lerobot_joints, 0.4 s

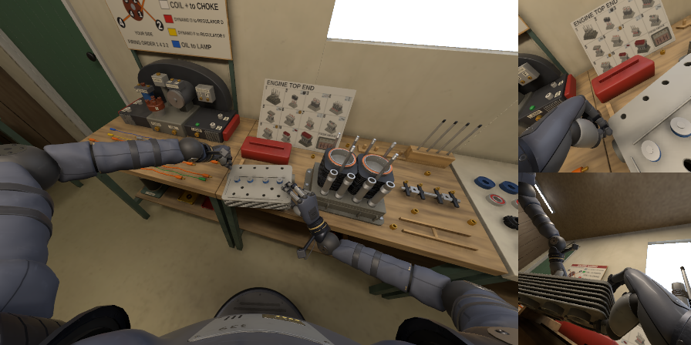R joints 19 43 -69 94 -127 -57 163, 484 -83 90, 78 61 -14, 10 9 99, 40, tips 9 11 124, 23 64 124, 6 67 124, -10 43 56, -22 41 51. L joints 85 44 -108 95 54 -33 63, 609 138 79, 1 -22 -97, -97 24 -6, 0, tips 8 -49 121, 19 -41 121, 7 -43 74, -10 -41 66, -21 -39 59. Torso joints 681. Base. Head 2 49. Camera 129 2 608, 65 2 -76, 3 -100 0
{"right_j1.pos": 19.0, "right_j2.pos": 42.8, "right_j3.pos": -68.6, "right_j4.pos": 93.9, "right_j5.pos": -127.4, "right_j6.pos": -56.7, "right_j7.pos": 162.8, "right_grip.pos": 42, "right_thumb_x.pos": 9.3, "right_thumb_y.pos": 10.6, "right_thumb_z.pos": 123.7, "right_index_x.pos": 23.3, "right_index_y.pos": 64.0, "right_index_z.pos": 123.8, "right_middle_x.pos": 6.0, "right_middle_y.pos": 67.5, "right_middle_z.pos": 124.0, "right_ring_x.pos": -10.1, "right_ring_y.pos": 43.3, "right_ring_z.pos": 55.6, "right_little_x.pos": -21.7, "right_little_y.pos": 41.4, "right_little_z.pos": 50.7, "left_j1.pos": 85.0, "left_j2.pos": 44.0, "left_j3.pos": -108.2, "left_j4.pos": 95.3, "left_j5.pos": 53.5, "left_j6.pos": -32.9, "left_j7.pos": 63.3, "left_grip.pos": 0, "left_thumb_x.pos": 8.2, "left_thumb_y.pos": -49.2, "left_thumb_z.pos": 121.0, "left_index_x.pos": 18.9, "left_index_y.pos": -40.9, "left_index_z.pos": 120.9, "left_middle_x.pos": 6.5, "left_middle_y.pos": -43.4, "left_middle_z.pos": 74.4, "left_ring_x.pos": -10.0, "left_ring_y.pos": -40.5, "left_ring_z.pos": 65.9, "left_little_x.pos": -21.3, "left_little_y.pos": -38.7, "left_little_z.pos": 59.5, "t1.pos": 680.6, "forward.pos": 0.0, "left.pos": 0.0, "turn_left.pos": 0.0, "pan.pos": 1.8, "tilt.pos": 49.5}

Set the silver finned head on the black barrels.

{"right_j1.pos": 18.8, "right_j2.pos": 42.8, "right_j3.pos": -68.4, "right_j4.pos": 94.4, "right_j5.pos": -127.3, "right_j6.pos": -57.0, "right_j7.pos": 162.4, "right_grip.pos": 26, "right_thumb_x.pos": 19.7, "right_thumb_y.pos": 62.7, "right_thumb_z.pos": 106.3, "right_index_x.pos": 21.5, "right_index_y.pos": 49.3, "right_index_z.pos": 118.6, "right_middle_x.pos": 5.0, "right_middle_y.pos": 53.6, "right_middle_z.pos": 117.3, "right_ring_x.pos": -10.2, "right_ring_y.pos": 43.6, "right_ring_z.pos": 55.3, "right_little_x.pos": -21.0, "right_little_y.pos": 40.6, "right_little_z.pos": 51.5, "left_j1.pos": 85.3, "left_j2.pos": 45.0, "left_j3.pos": -108.5, "left_j4.pos": 95.9, "left_j5.pos": 54.0, "left_j6.pos": -32.8, "left_j7.pos": 62.5, "left_grip.pos": 0, "left_thumb_x.pos": 13.4, "left_thumb_y.pos": -44.6, "left_thumb_z.pos": 121.1, "left_index_x.pos": 19.9, "left_index_y.pos": -49.1, "left_index_z.pos": 122.4, "left_middle_x.pos": 6.5, "left_middle_y.pos": -43.0, "left_middle_z.pos": 73.2, "left_ring_x.pos": -10.0, "left_ring_y.pos": -40.5, "left_ring_z.pos": 64.4, "left_little_x.pos": -20.8, "left_little_y.pos": -39.2, "left_little_z.pos": 58.0, "t1.pos": 681.1, "forward.pos": 0.2, "left.pos": 0.0, "turn_left.pos": 0.0, "pan.pos": 1.8, "tilt.pos": 49.5}
